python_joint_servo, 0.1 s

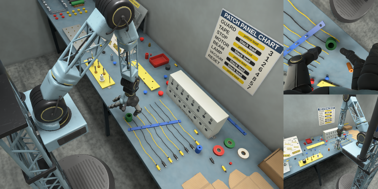R joints 6 37 5 137 -26 7 -99, 486 -14 94, 0 0 -100, -53 85 0, 59, tips 0 -42 176, 30 124 157, 0 41 178, -30 124 157. Torso joints 673. Base. Camera 20 -698 1228, 41 51 -76, 82 -57 6
arm.servo_j([0.111, 0.649, 0.084, 2.391, -0.450, 0.114, -1.724])
arm.gripper.move(0.059)
arm.move_thumb(0.000, -0.042, 0.176)
arm.move_index(0.030, 0.124, 0.157)
arm.move_middle(0.000, 0.041, 0.178)
arm.move_ring(-0.030, 0.124, 0.157)
torso.move(0.673)
base.move(0.000, 0.000, 0.000)

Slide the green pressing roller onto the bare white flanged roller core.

arm.servo_j([0.096, 0.660, 0.071, 2.390, -0.450, 0.102, -1.718])
arm.gripper.move(0.061)
arm.move_index(0.030, 0.124, 0.158)
arm.move_middle(0.000, 0.040, 0.178)
